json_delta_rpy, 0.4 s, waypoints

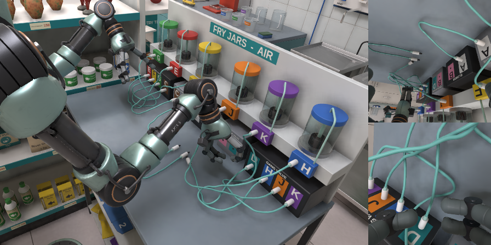R 529 -401 950, 14 -47 -87, -14 86 -49, 23, tips 0 -21 129, 12 20 130, -12 20 130. L 558 38 1069, 9 -66 -75, 99 14 0, 126, tips 0 75 146, 12 -74 146, -12 -74 147. Base. Camera -28 -668 1516, 63 51 -59, 67 -74 7

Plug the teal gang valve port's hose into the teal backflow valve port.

{"right": {"position": {"x": -47.0, "y": 98.3, "z": 10.7}, "rotation": {"roll": 13.8, "pitch": -0.8, "yaw": 24.2}, "grip": 0.19, "thumb": {"thumb_x": 0.0, "thumb_y": -0.2, "thumb_z": 0.1}, "index": {"index_x": 0.0, "index_y": 0.0, "index_z": -0.1}, "middle": {"middle_x": 0.0, "middle_y": 0.1, "middle_z": 0.1}}, "left": {"position": {"x": 0.2, "y": 0.2, "z": 0.0}, "thumb": {"thumb_x": 0.0, "thumb_y": 0.2, "thumb_z": 0.2}, "index": {"index_x": 0.0, "index_y": -0.6, "index_z": 0.4}, "middle": {"middle_x": 0.0, "middle_y": -0.3, "middle_z": -0.1}}}
